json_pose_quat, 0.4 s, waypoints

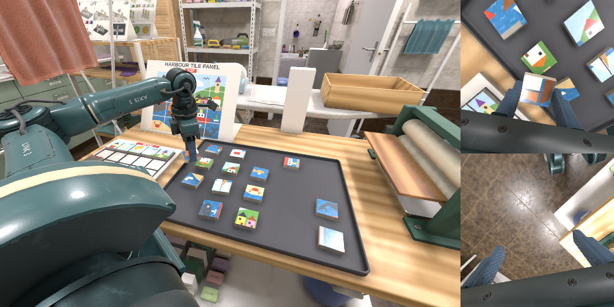R 380 -338 1098, 0 0 -100, 0 100 0, 110. L 326 517 867, 1 0 -100, -34 -94 0, 47. Base. Head 49 34. Camera 88 67 1197, 55 62 -56, 75 -66 0
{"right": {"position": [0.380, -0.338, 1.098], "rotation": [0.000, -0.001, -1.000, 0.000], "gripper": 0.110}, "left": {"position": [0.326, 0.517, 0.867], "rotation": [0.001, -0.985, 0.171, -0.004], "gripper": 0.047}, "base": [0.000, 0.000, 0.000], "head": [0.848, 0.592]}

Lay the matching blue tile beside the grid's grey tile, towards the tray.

{"left": {"position": [0.218, 0.617, 0.865], "rotation": [0.001, -0.941, 0.340, -0.002], "gripper": 0.035}}
